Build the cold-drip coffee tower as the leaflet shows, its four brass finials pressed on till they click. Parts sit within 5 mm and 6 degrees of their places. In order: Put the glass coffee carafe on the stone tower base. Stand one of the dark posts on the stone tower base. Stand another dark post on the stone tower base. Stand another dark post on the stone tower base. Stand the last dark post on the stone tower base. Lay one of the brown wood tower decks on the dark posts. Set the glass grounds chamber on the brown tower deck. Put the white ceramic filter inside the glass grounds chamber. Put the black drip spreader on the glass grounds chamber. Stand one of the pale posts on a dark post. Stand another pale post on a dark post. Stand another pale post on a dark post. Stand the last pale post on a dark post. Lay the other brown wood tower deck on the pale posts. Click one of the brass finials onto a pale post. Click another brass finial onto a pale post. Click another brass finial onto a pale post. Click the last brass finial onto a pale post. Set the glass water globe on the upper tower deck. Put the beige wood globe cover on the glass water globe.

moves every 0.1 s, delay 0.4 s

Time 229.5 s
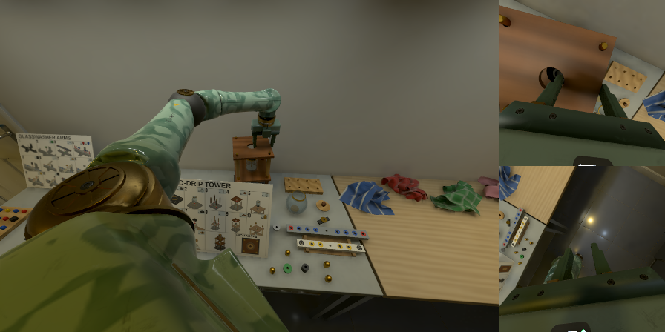C540 R620553200529593524563500422034e590536124 L511604407498599517599500511080e457541353 E551540

L500479499
L500473496
L502472491500502500500e496486500
L505481479500503500500
L508493467500505500464
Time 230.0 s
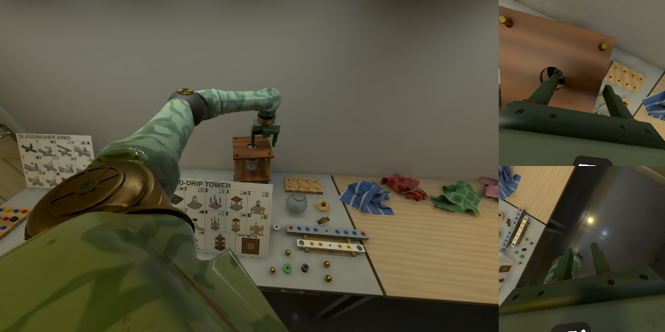C540 R620553200529593524563500422034e590536124 L511602407498599517599501511082e457540353 E551540

L510502457500506500500
L512506449499507500500
L513507446499507500500
L513507446499507500500
L513507446499508500500
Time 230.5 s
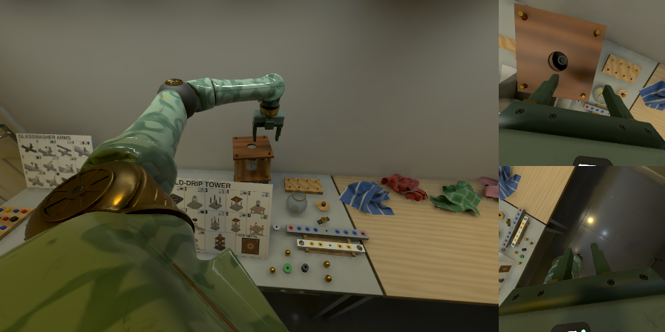C540 R620553200529593524563500422034e590536124 L513592399499598518600500506074e452535352 E551540

L513507446499508500500
L513507445499507500500
L513508445499507500500e516496502
L514510446499508500500e521496501
L514514447499508500500
